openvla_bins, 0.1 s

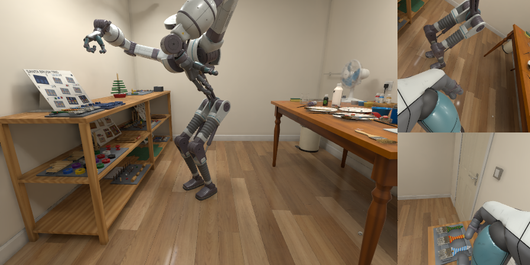R -670 -522 1336, 32 95 3, -62 23 -75, 19, tips 24 30 133, 25 85 135, 9 54 92. L 64 -245 982, 85 52 -9, 12 -36 -93, 119, tips 21 14 152, 30 -130 154, 6 -130 154. Base. Camera 1020, -2 -96 -27

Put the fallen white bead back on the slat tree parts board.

128 128 128 128 128 128 41 128 128 128 128 128 128 128 128 128 129 133 128 126 128 127 255 128 128 128 128 128 128 128 128 128 128 128 128
